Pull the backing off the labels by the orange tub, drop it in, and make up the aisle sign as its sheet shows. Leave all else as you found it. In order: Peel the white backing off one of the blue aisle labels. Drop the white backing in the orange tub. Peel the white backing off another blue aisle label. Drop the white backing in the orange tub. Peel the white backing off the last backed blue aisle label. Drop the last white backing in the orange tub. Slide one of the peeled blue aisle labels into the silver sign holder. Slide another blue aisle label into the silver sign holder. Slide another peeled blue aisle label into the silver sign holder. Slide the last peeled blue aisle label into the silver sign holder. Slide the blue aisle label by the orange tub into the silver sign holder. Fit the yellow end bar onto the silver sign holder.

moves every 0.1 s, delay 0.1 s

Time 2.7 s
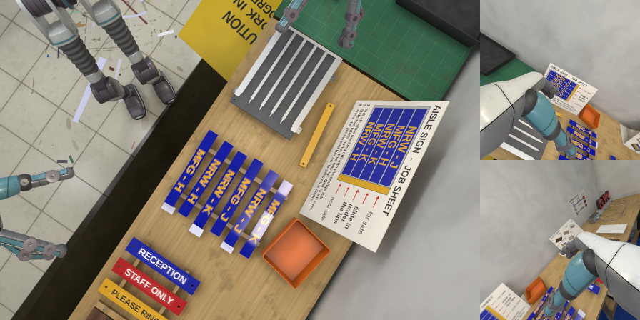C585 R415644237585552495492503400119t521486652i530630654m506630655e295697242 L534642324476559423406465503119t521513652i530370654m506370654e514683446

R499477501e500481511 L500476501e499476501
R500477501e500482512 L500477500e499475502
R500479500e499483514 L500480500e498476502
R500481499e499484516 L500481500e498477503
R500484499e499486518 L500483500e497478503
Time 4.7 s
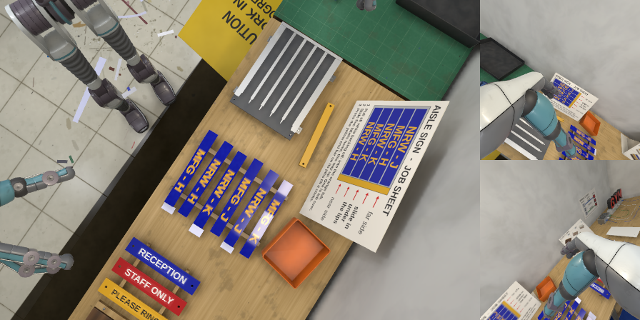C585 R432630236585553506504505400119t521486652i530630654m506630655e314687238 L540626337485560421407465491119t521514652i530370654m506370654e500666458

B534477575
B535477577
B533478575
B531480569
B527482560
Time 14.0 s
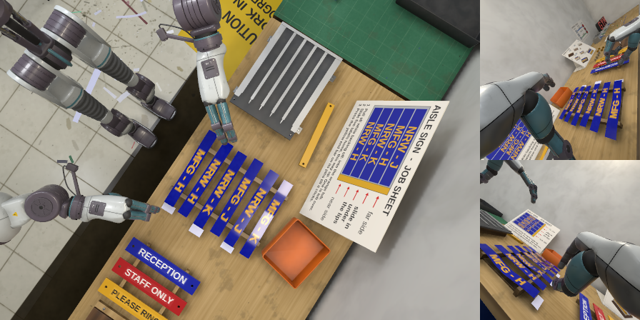C585 R432728233560579489578439486013t522535653i523581655m509554593e270679212 L485705297523592468488536593119t522537637i530347637m506346638e470698446

R500500499 L480525474507514490500
L480524474507514490500
L480524474506515489500
L480525475506515489500
L480525475506515489500
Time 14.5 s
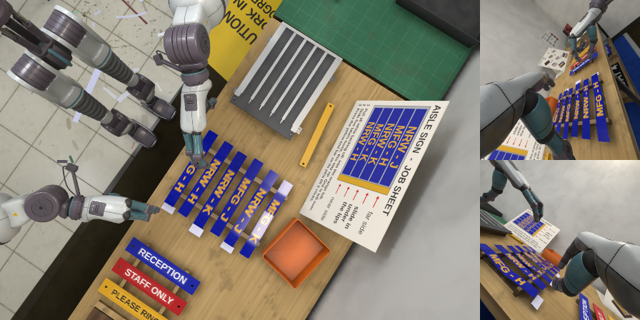C585 R432728233560579489578439486013t522535653i523581655m509554593e270679212 L475718283534590472519523595119t522537637i530347637m506346638e474704430

L479525474507515489500
L478526473507515490500
L478530471506513490500
L479535470504510493500
L479537471502506496500
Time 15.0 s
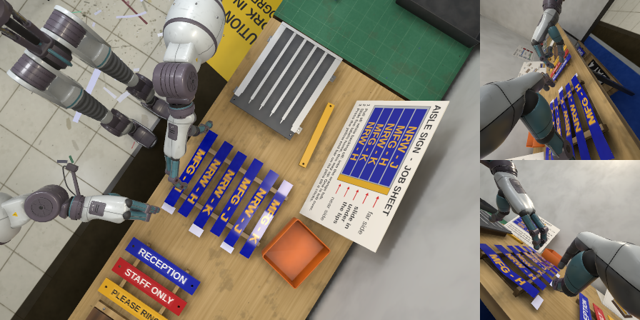C585 R432728233560579489578439486013t522535653i523581655m509554593e270679212 L465732269543586473545506589119t522537637i530347637m506346638e476710412

L484531478501503498500
L489522485
L495510493
L498504498
hold
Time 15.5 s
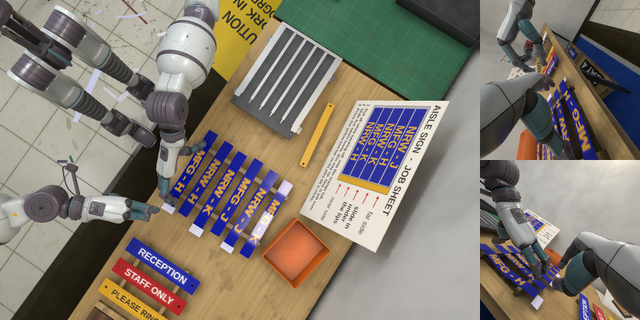C585 R432728233560579489578439486013t522535653i523581655m509554593e270679212 L459744260545585473548503588119t522537637i530347637m506346638e472715405

hold
hold
R500508500 L500505498
R499518500 L500510496
R497533501e496524518 L500515494
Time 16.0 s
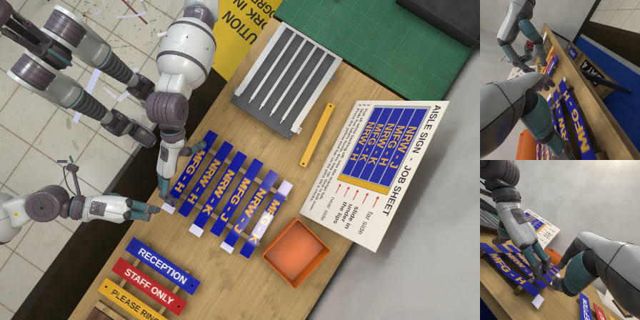C585 R432731233560579489578439486013t522535653i523581655m509554593e270682214 L459746259544585472548503588119t522537637i530347637m506346638e471716405

R496542501501501500500e495530525 L500515494
R496542501501501500500e495530526 L500514497
R498530500 L501508498499500500500
R499522500 L500509500
R501512500 L500505500
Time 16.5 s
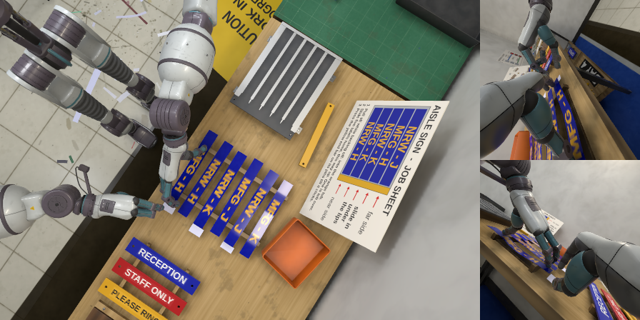C585 R431749234560579489577439485013t522535653i523581655m509554593e268695225 L459753257544585472548504588119t521537636i530347637m506346638e469718404

R501508499
R501507500
hold
hold
hold
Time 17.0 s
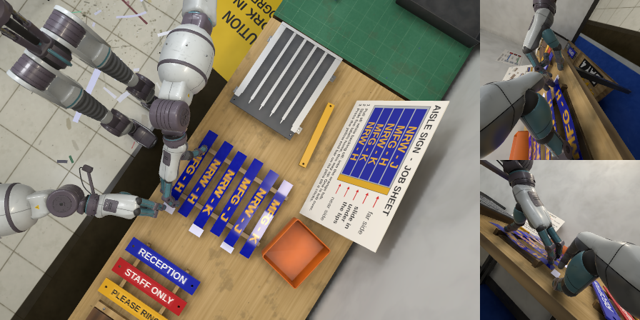C585 R431751233560579489578439485013t522535653i523581655m509554593e268697227 L459753257545585473548503588119t521538636i530347637m506346638e469718404

R500502500
R500504500
Lt502500501
L501501500
hold
Rt500498501 Lt502499501
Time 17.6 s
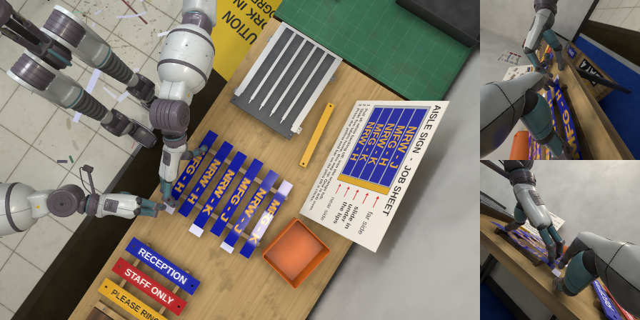C585 R431752234560579489578439485011t522536653i523581655m509554593e268698227 L459753258545585473548503588119t521538636i530347637m506346638e469718404

R502500499
R507500498 L501503500
R512500496t499497500 L501505500
R516500496499499500500 L501505500t503498501
R517500496
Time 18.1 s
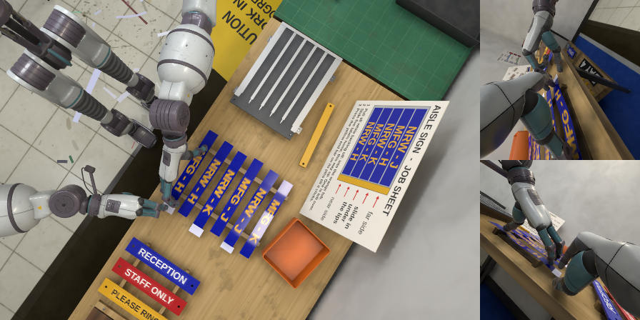C585 R434752233560579489578439485012t522535653i523581655m509554593e272698225 L459753258545585473548502588119t520539636i530347637m506346638e469718404

R516501497
R513501497t500500501i500499500 L501503500t505497502
Rt500504500i500496500
R503502500 Lt505498502
R500502501t500505500i500497500 Lt506498502m501497498
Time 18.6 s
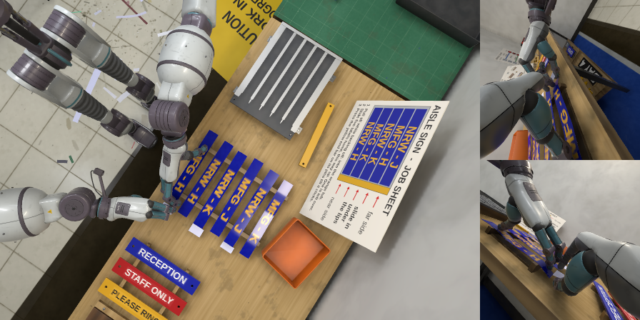C585 R439752231560579489578439486009t521537653i523578655m509554593e276700223 L459754258545585474548501588119t520538636i530347637m506349639e469718403

R498502501i500496500 Lm500496498
R498502501500500500500t500504500
R498503501t500504500i501495500 Lt507498502m499496498
R498503501t500504500i501495500 Lm498496498
R498502501t500504500i501494500 Lt507498501m498496498
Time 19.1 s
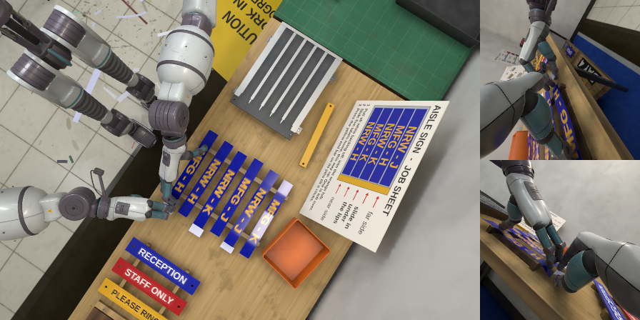C585 R438753232561579489578438486000t521544653i524574655m509554593e275701225 L459754258546585474548501588119t520538637i530347637m507347639e469718403

R498502501t500504500i501494500 Lm498496498
Rt500504500i501494500
Rt500504500i501494499 Lm500501500
Rt500504500i501493499 Lm501503501
Rt500505500 Lt507498502
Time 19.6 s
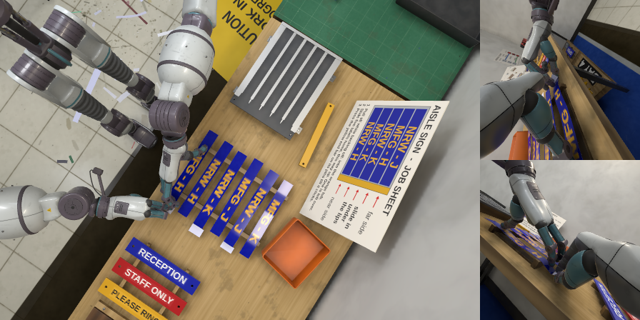C585 R438754232560579489578439486000t521548654i525567656m509554593e274701225 L459753258545585474548501588119t521538636i530347637m505344637e469718403

Rt500502499i500497499
Rt501512496i502487496m500500498
Rt502520493i503478492m500499496
Rt503526490i505473489 Lt507497502
R500501499m500500496
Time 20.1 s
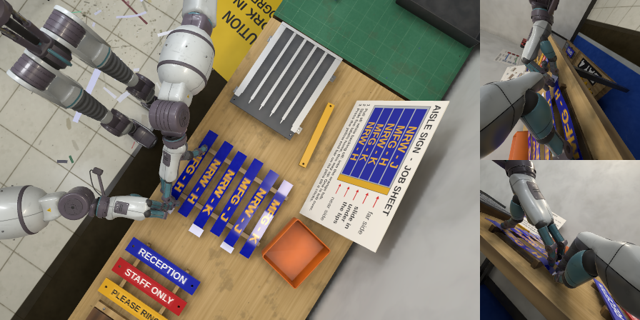C585 R438754232560579489578439486000t521549654i525566655m509554590e274701225 L459753258545585474548501588119t521538636i530347637m506346638e469718403

R497500495i505474489m500500496
R495498491m500500496e496492496
R492497487m500500496e494489495
R491497484m500500496
R492498486m500500496 Lt506498501
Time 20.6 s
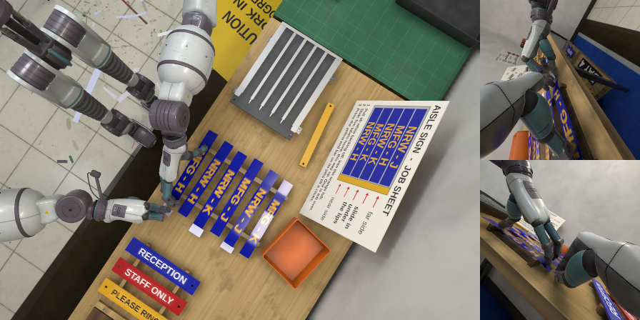C585 R435753228560579489578439486000t521549654i525566655m509554584e272697224 L459753258545585474548501588119t522537636i530347637m506346638e469718403

R494497488m500500496
R496499493m500501497 Lt506498501
hold
Rm500502499 Lt506499501
R501500500m500501499
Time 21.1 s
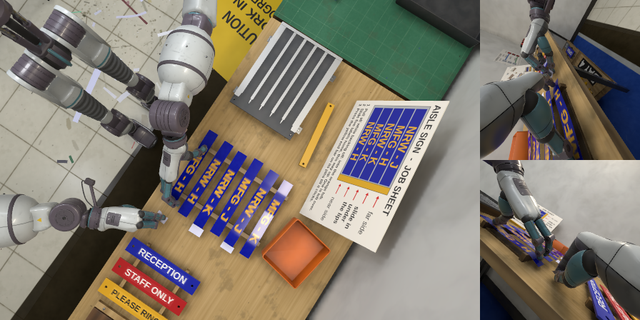C585 R433752224560579489578439486000t521549654i525566655m509555579e270696224 L459753258545585474548501587119t522538636i530347637m506346638e469718403

Lt506500501
hold
Lt505500500
hold
hold
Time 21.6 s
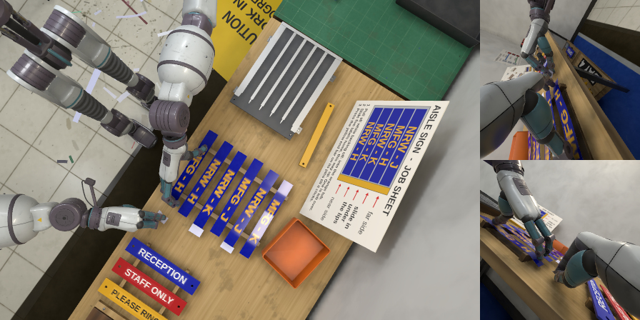C585 R433752224560579489578439486000t521549654i525566655m509556578e270696224 L459754257545585474548501587119t521539635i530347637m506346638e469718403

hold
hold
hold
Lt505500500
hold
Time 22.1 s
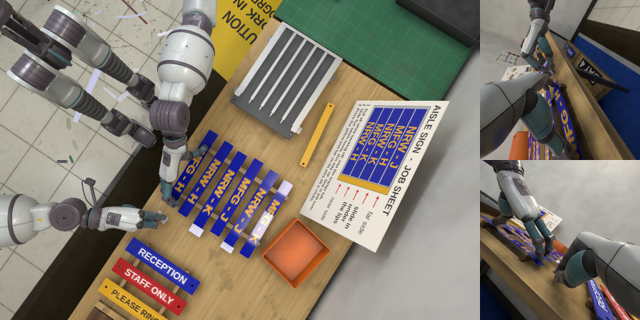C585 R433752224560579489578439486000t521549654i525566655m509556578e270696224 L459754257545585473549502587119t521539635i530347637m506346638e469718403

hold
R500492500 L501500501t505500500
R501483498 L501497501
R512474495 L501494500t504500499
R524472492 L500491500
R538478488e534499476 L502485499t499499501
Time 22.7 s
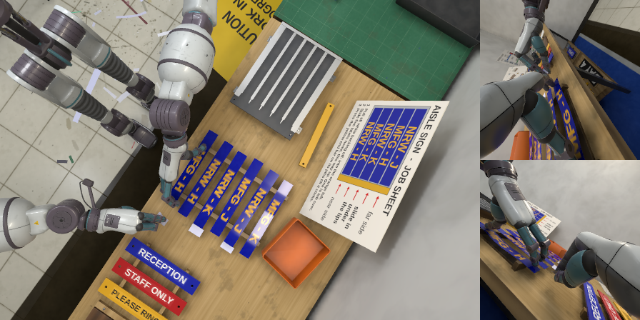C585 R438743222561579489578438486000t521549654i525566655m509556578e274690216 L459751258545585472548503588119t525539634i530347637m506346638e470717404

R547488486t503526490e540515486 L506482496t497499502
R551493487e545519488 L519487488t497499502
R550493488 L531494480
R550494488 L540498474500500501500
R552493487 L542498472t499500500
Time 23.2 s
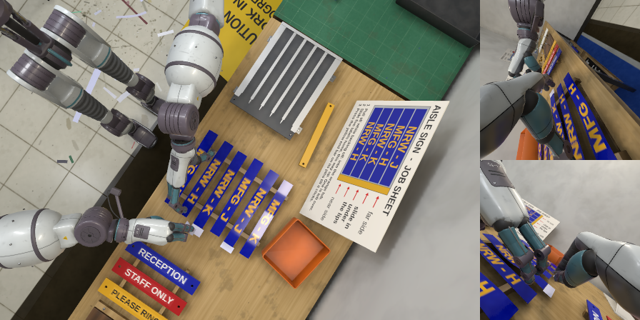C585 R463738216560579489578439486000t521549654i525566655m509556578e297696208 L470745250544585472548504588119t522538636i530347637m506346638e475713398

R552493487 L538499475
R552493487 L532501480499501501500
R551493487e551500489 L519506488
R551493487 L509510495
R552493488 L501510500
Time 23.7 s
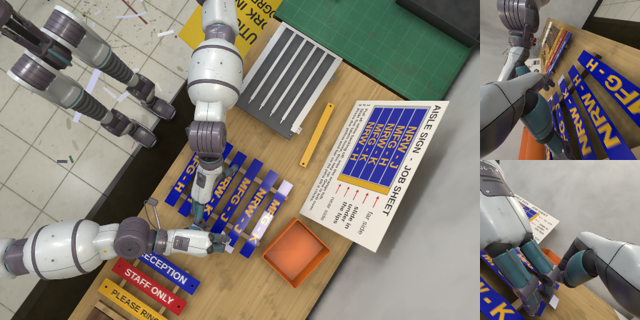C585 R490734209560579489578439486000t521549654i525566655m509556578e323698203 L484747242543586471549505587119t521538636i530347637m506346638e480709391

R552493488
R552494487
R552497487500501501500
R552502487501503502500
R552506487501505503500e556497508
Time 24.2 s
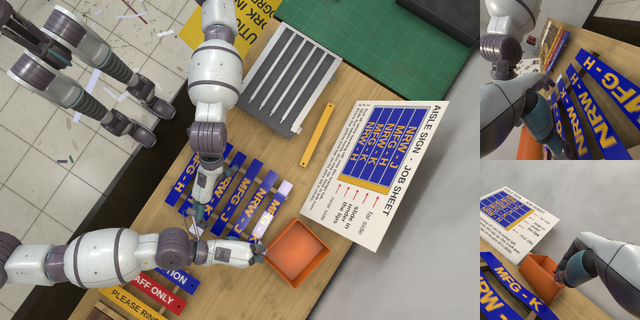C585 R517732203559580488578440484000t521549654i525566655m509556578e350696203 L484748242543585471549505587119t521538636i530347637m506346638e479709391

R551512488501507504500e557498512
R549512489501508505500
R539512492501506504500
R527508494500504502500
R513505496500503501500t502517493i503483493m500499503
